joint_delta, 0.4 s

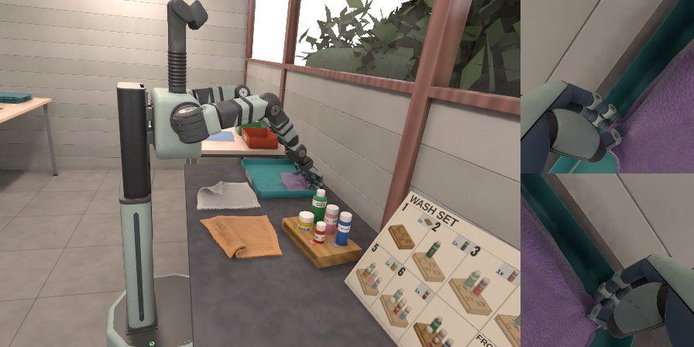R joints 107 -11 19 68 23 -1 6, 643 -52 28, 0 1 -100, 100 -4 0, 4, tips 14 29 104, 18 46 106, 2 47 106, -11 46 102. L joints 105 3 19 64 9 -5 -20, 671 126 30, -1 -1 -100, -98 21 0, 4, tips 13 -35 102, 21 -51 106, 3 -53 105, -11 -49 102. Torso joints 716. Base. Camera -99 -1235 578, 35 87 -34, 93 -35 8

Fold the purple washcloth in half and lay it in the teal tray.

R583522516585499495500525t499489500i500514499m501513500r501514500 L590505509596530502523526t500517502i497491499m500492501r500489500 B500500500
